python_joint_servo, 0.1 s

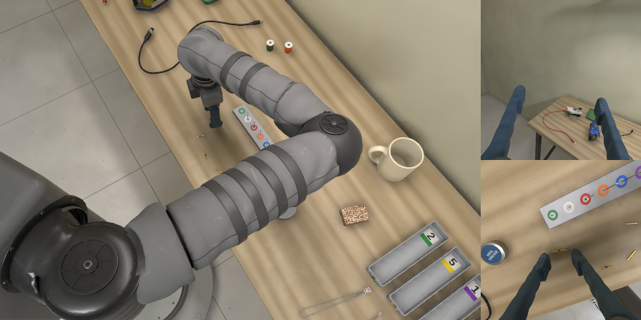R joints 81 32 -100 106 106 -93 -32, 475 -107 837, 1 0 -100, -70 -71 0, 38. L joints -17 47 73 138 -129 78 -17, 395 533 1270, 100 4 -7, 3 -100 -5, 124. Camera 82 -417 1685, 34 20 -92, 48 -88 -1
right.servo_j([1.422, 0.564, -1.749, 1.846, 1.857, -1.629, -0.559])
right.gripper.move(0.038)
left.servo_j([-0.298, 0.827, 1.273, 2.408, -2.248, 1.360, -0.290])
left.gripper.move(0.124)

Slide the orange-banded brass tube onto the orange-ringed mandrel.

right.servo_j([1.412, 0.565, -1.749, 1.834, 1.846, -1.623, -0.572])
